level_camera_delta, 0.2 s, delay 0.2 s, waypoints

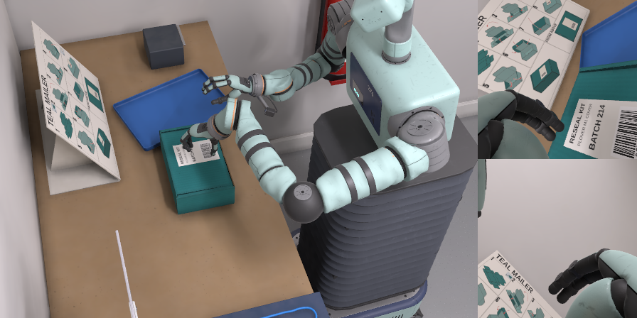R -50 1337 1346, -88 44 -20, -43 -90 -9, 39, tips 12 13 105, 18 65 105, 4 66 106. L -71 1369 1181, -1 100 0, 95 1 -32, 50, tips 12 -8 105, 18 -70 105, 3 -71 106. Base. Camera 2307, 2 77 64, 100 -2 0

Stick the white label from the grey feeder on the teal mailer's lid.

R500501500500500500499t500500500i500500500m500500500 L527463415500502499501t500500500i500499500m500500500 B501500500
